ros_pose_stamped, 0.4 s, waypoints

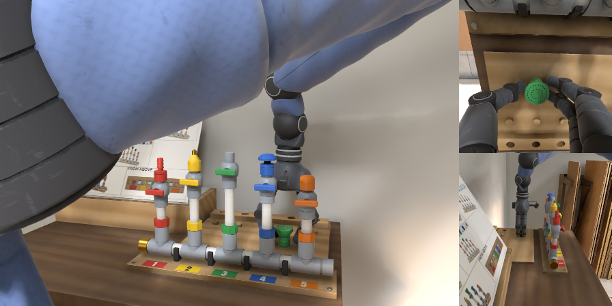R 727 -167 861, -1 3 -100, -20 98 3, 36, tips 0 -30 177, 15 30 178, -15 27 178. Camera -35 -471 1168, 85 51 -14, 51 -86 -1
pose: {position: {x: 0.7265, y: -0.1672, z: 0.8607}, orientation: {x: 0.102, y: -0.995, z: -0.013, w: 0.004}}
gripper: {position: 0.0359}
thumb: {thumb_x: 0.0000, thumb_y: -0.0299, thumb_z: 0.1768}
index: {index_x: 0.0152, index_y: 0.0296, index_z: 0.1782}
middle: {middle_x: -0.0152, middle_y: 0.0275, middle_z: 0.1784}

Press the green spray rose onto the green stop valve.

pose: {position: {x: 0.7258, y: -0.1671, z: 0.8590}, orientation: {x: 0.102, y: -0.995, z: -0.014, w: 0.004}}
gripper: {position: 0.0202}
thumb: {thumb_x: 0.0000, thumb_y: -0.0218, thumb_z: 0.1768}
index: {index_x: 0.0152, index_y: 0.0217, index_z: 0.1782}
middle: {middle_x: -0.0152, middle_y: 0.0179, middle_z: 0.1785}
